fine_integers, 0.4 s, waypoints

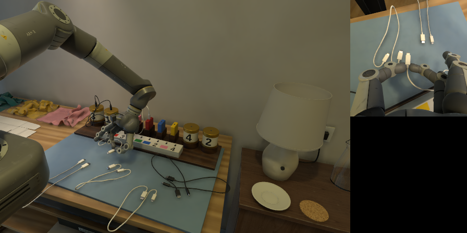R 555 72 80, -44 30 -85, 38 92 13, 5, tips 0 -17 159, 30 94 176, 0 11 161, -30 96 176. Base. Camera -74 -423 627, 84 30 -45, 36 -93 4
55469,7238,7952,-4588,-25705,-3046,520,0,-1731,15867,3034,9408,17643,0,1119,16054,-3034,9558,17570,0,0,0

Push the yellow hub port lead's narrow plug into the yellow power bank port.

56276,6640,13816,-1598,-26885,-4049,0,0,-1031,15467,3034,9445,17626,0,120,15455,-3034,9513,17590,-1,0,0
